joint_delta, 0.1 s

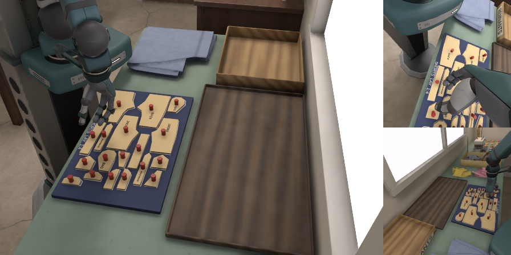R joints 17 4 134 47 -113, 342 -127 103, 0 -58 -82, -13 81 -57, 44, tips 15 17 125, 24 77 126, 6 76 125. Torso joints 556. Base. Camera 1023 -493 738, -50 55 -67, 74 67 0

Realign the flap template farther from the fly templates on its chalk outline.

R507485455513636501t500500500i500500500m500500500 B500500500
